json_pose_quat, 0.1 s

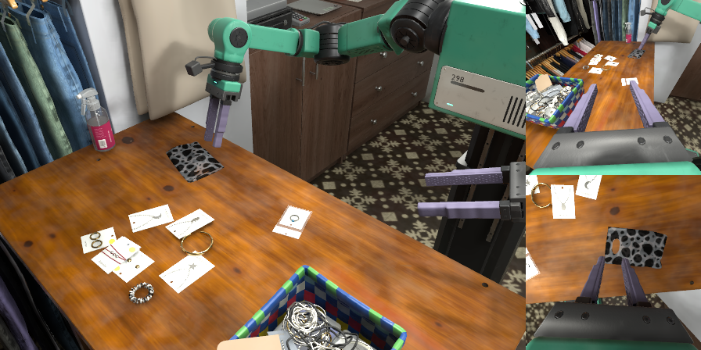R 398 -483 76, 37 3 -93, -21 -97 -11, 32. L 414 23 204, 32 -89 -34, -94 -34 0, 61. Camera 916 193 602, -56 -57 -60, -70 72 -2
{"right": {"position": [0.398, -0.483, 0.076], "rotation": [0.036, -0.975, 0.114, -0.186], "gripper": 0.032}, "left": {"position": [0.414, 0.023, 0.204], "rotation": [0.332, 0.670, -0.470, 0.469], "gripper": 0.061}}

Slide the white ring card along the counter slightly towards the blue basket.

{"right": {"position": [0.398, -0.436, 0.079], "rotation": [0.035, -0.977, 0.106, -0.182]}, "left": {"position": [0.414, 0.023, 0.205]}}
